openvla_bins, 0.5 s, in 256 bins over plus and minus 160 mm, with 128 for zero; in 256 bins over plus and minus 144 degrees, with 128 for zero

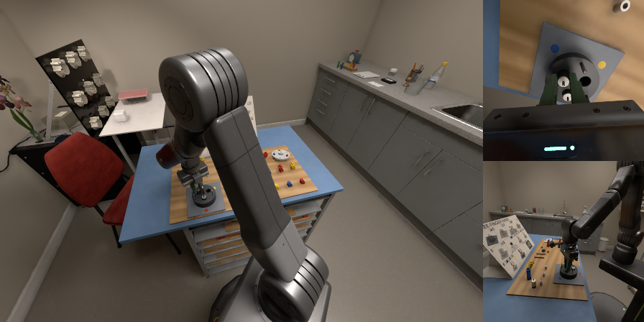R -189 120 753, 1 74 67, 78 -42 46, 18. Base. Head 31 43. Camera 675, 0 -73 -68

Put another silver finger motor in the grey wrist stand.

128 135 134 128 128 128 0 128 128 128 128 128
